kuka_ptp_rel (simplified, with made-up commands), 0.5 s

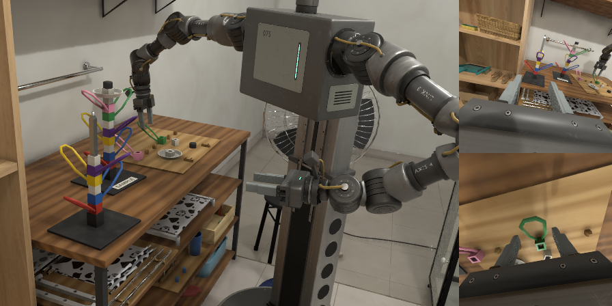R joints 53 88 -109 58 -45 30 -58, 162 -786 91, -9 11 -99, -80 -59 0, 64. L joints 40 77 -103 128 32 13 -137, 379 236 267, 57 -82 -8, -82 -57 0, 54. Torso joints 827. Base. Camera 1026 981 703, -57 -75 -35, -81 58 8

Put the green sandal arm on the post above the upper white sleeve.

R: PTP_REL {A1 -4.89, A2 -2.76, A3 -1.67, A4 -1.38, A5 7.56, A6 1.67, A7 4.68}
L: PTP_REL {A1 -0.03, A2 0.03, A3 -0.02, A4 -0.02, A5 0.04, A6 0.07, A7 -0.01}
